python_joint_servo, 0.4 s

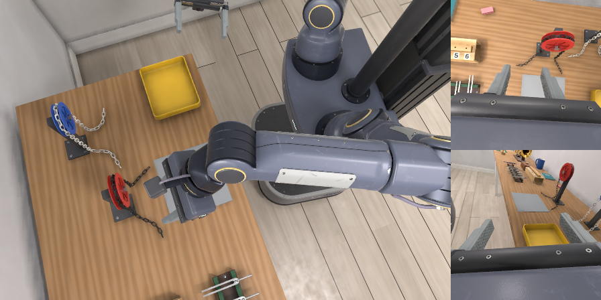R joints 32 17 12 109 56 76 34, 424 -157 961, 17 96 -22, 95 -10 30, 110. L joints 29 15 45 82 134 -61 28, 567 290 1053, 58 9 -81, 15 -99 0, 50. Torso joints 372. Camera 472 399 1658, -6 -30 -95, -98 19 0
right.servo_j([0.558, 0.295, 0.212, 1.909, 0.970, 1.330, 0.591])
right.gripper.move(0.110)
left.servo_j([0.500, 0.255, 0.780, 1.423, 2.346, -1.061, 0.487])
left.gripper.move(0.050)
torso.move(0.372)

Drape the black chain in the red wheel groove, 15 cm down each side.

finish()
